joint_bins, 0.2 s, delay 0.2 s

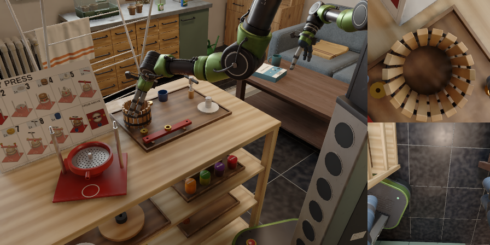R joints 7 27 57 33 -106 53, 595 -223 144, 5 2 -100, 52 -85 1, 126, tips 0 -75 146, 12 74 147, -12 74 147. L joints 44 8 72 35 -46 93, 481 577 91, 12 39 -91, 95 -30 0, 126, tips 0 81 142, 12 -82 142, -12 -82 142. Torso joints 816. Base. Camera -587 630 718, 80 -19 -56, -23 -97 0

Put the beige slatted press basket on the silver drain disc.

128 128 128 128 128 128 255 128 128 128 128 128 128 128 128 128 128 128 128 128 128 128 255 128 128 128 128 128 127 128 128 128 128 128 128 128
